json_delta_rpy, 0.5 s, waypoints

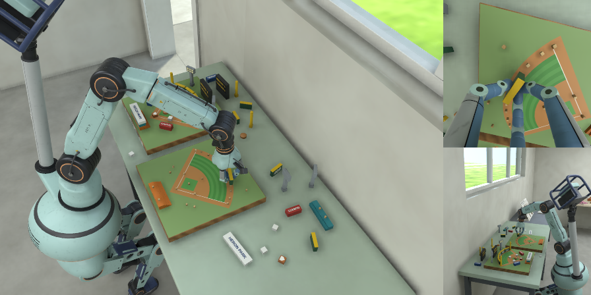R 355 -340 65, 8 -2 -100, -87 48 -8, 8, tips 0 -17 147, 6 6 144, -7 6 144. Base. Camera -184 -1012 1154, 41 54 -74, 79 -61 -1

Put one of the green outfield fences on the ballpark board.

{"arm": {"position": {"x": 0.2, "y": 0.1, "z": -4.2}, "rotation": {"roll": -0.3, "pitch": -0.4, "yaw": -0.3}, "grip": 0.00, "thumb": {"thumb_x": 0.0, "thumb_y": 8.9, "thumb_z": -4.0}, "index": {"index_x": -4.5, "index_y": -4.9, "index_z": -3.4}, "middle": {"middle_x": 4.4, "middle_y": -4.8, "middle_z": -3.3}}}
